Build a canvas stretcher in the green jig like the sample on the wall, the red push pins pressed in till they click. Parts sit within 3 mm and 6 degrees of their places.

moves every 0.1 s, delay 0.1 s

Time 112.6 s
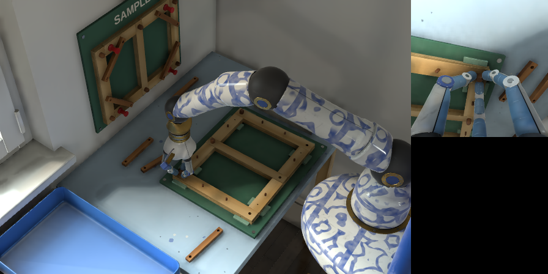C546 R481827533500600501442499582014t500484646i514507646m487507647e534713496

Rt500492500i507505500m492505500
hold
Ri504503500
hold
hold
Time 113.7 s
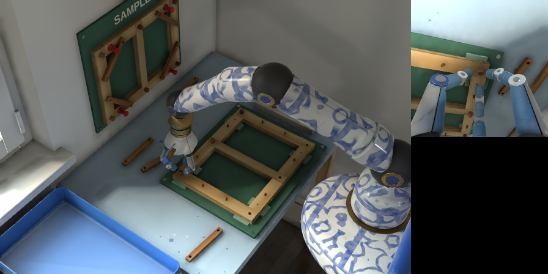C546 R483822534500600501442499582028t500478646i519511646m481511647e537709496

R541496527499501499500t500507498i491495496m509495496
R547498531t500500501i499500500m501499500
R548499532500501500500i503502502m496502502
R549500532
R549500532500501499500
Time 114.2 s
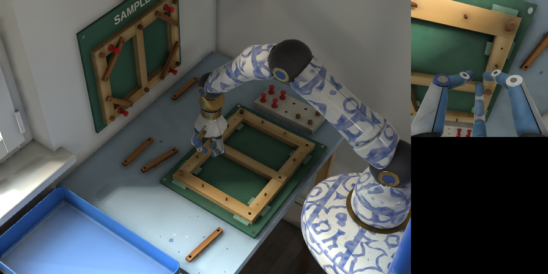C546 R509819550500600500443500582023t500479646i516510646m484509646e550699508

R549499532500502499500
R549500532
R549500532500501500500
R549499533500502500500
R549499532
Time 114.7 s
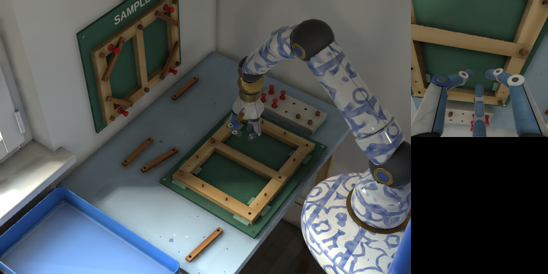C546 R537819568500600500446500584027t500479647i519511647m481511647e563695520

R548500532500501499500
R548500533500501499500
R548500532e520505518
R544500529500501500500
R537501525
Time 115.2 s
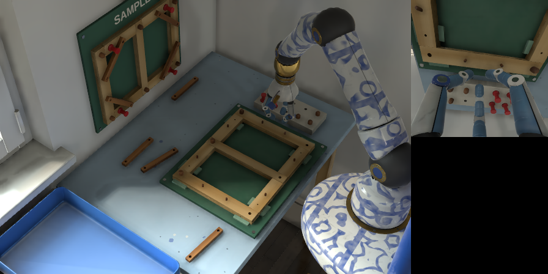C546 R564819585500600499447501585027t500479647i519511647m481511647e575697531

R528504519501501500500
R519507512
R509505506
R503502502
hold
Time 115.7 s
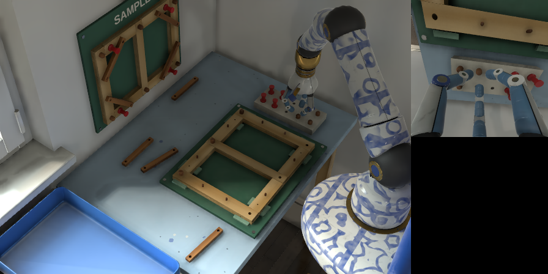C546 R575821593500600500448500586027t500479647i519511647m481511647e580700535

hold
R500509500
R500517500500500499500
R500516501
R500511500t500503500i498499500m503498500
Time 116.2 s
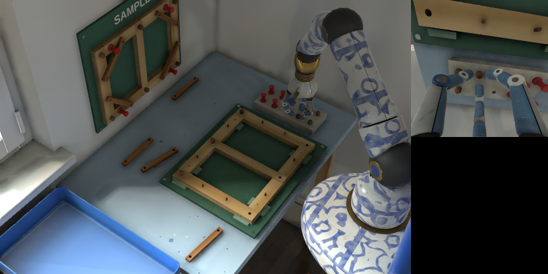C546 R575826593501600500448501585027t500479647i519511647m481511647e579703537

R500506500t500505500i496497500m505497500
Rt500505500
Rt500505500i496497500m505497500
Rt500505500i495498500m505497500
Rt500505500i495498500m505497500
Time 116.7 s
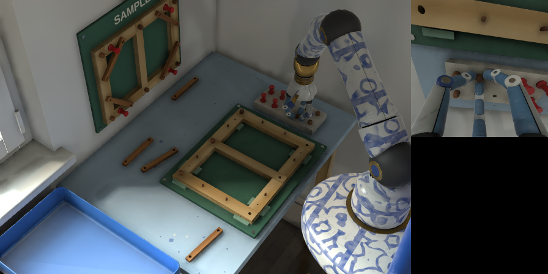C546 R575828593501600500448501586014t500485647i514508647m487507647e579705538

Rt500505500i495498500m505497500
Rt500503499i497498498m504498498
Rt500507496i491494494m510494494
Rt500512493i485491490m516491489
Rt500513492i484490489m517490488
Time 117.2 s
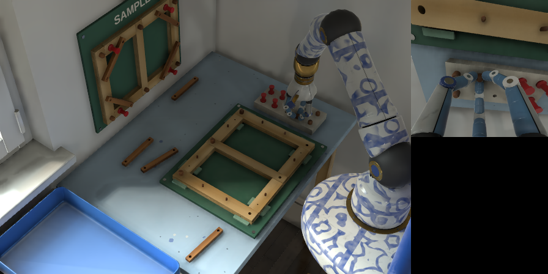C546 R575828593501600500448501586009t500487647i512507646m489506647e579705538

Ri484491490m516491489
Rm516491490
hold
Rt500512494i485491491
R500498500
R500489500
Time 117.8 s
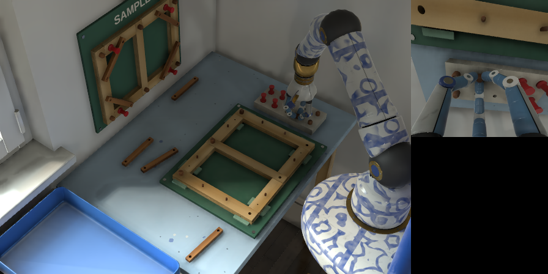C546 R575828593501600500448501586009t500488646i511506646m490506646e579704538

R499479498
R497479490
R494485479
R489491466500501500500
R486495455
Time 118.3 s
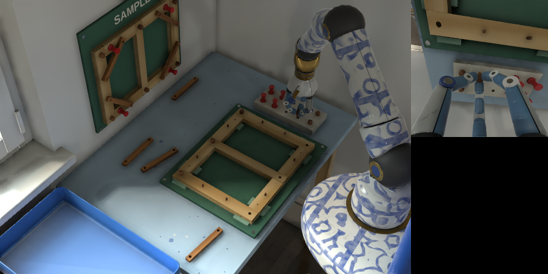C546 R573820587501600500448500586009t500488646i512506646m490506646e578695530

R484498449
R484499448
R483500446499501500500
R483500445
R484500447
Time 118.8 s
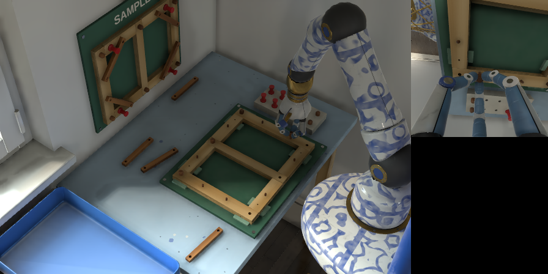C546 R564819558501600501450500586009t500488646i512506646m490506646e574685515

R484500448
R486500453499501500500
R488502459
R491505471
R494506480
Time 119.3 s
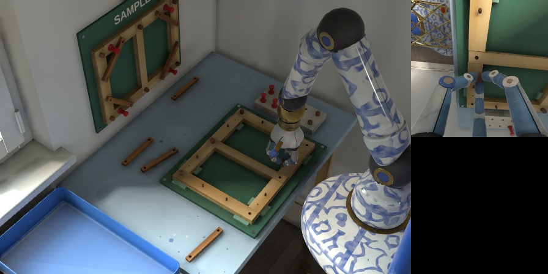C546 R556819532501600501450500587009t500488646i512506646m490506646e569681503

R497504489
hold
hold
hold
R500503501
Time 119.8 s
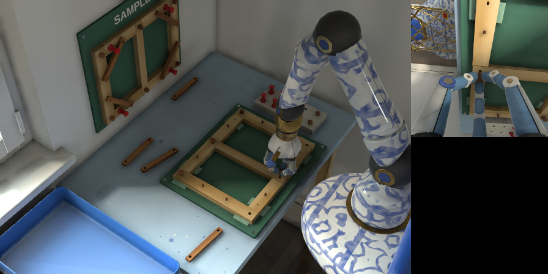C546 R555821528501600500450500587009t500488646i512506646m490506646e568681503

R500506502
R500506501
R500505500
R501505500
R501505500
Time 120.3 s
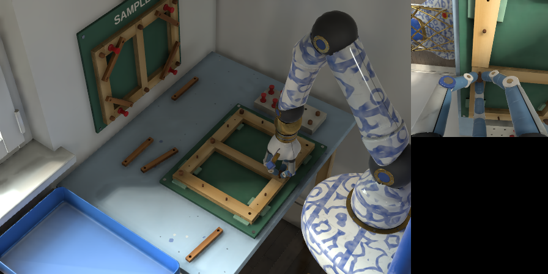C546 R555824529501600500450500587009t500488646i512506646m490506646e567683505

R500505499
R500505499
R500505500
R500504500
R500502500
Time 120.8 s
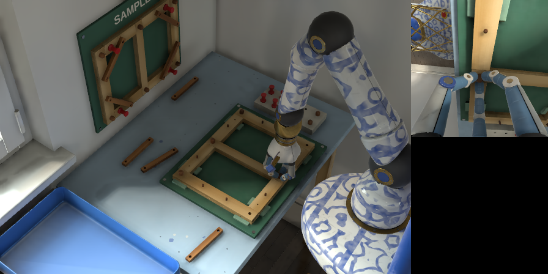C546 R555827529501600500450500587009t500488646i512506646m490506646e566686508

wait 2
R500500500
R500499500t500509495i488493493m512493493
Rt500503499i496498498m504498498
Rt500499500i501500500m499500500
Rt500499500i501501500m499501500
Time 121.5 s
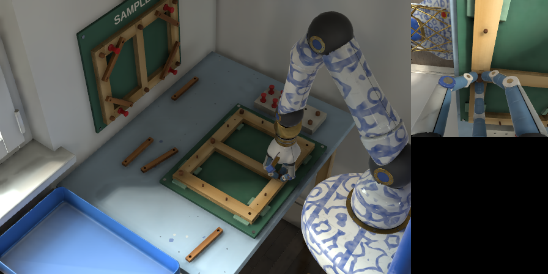C546 R555827529501600500450500587010t500487646i512507646m489506646e566685508

Rt500498500i501501500m499501500
Rt500498500i502501500m498501500
Rt500494500i505503500m494503500
Rt500492500i507504500m492505500
hold
Rt500496500
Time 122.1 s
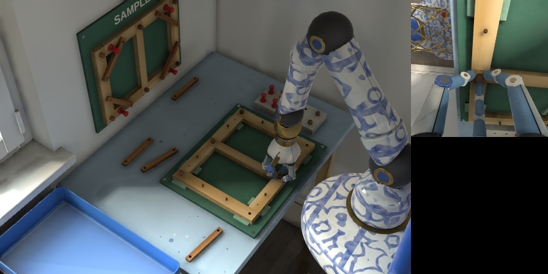C546 R555827529501600500450500587025t500479647i518510646m482510647e566685508

hold
hold
R500498500
R501491500
R502485502t500502500i498499500m502499500
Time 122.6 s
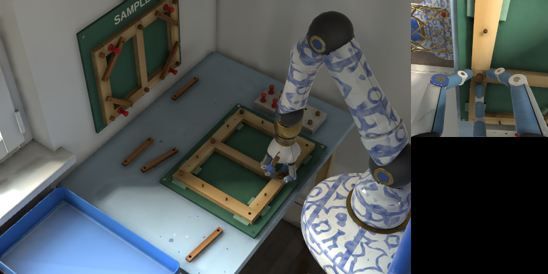C546 R555825529501600500451500587031t500477647i521512646m479512647e567684507

R506484511t500504498i496498498m505497498
R512487523t500501500i498499500m502499500
R519492537
R525496547t500499501
R528499553
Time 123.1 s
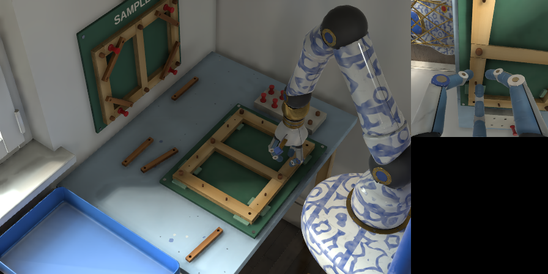C546 R562819541501600500450501587027t500478646i518511646m482510646e572682508

R529500554500499500500e513510527
R530500555
R529499554
R529499555
R528500555501499500500
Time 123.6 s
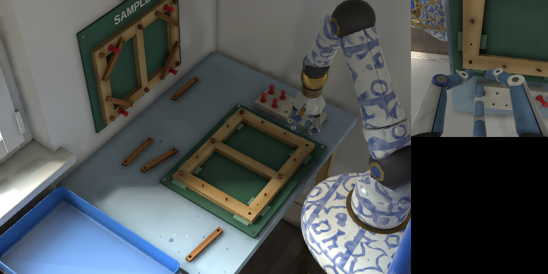C546 R578819571500600499450501586027t500478647i519511646m482511647e581688524

R526501549
R523501543
R517504534
R511507523
R506505511
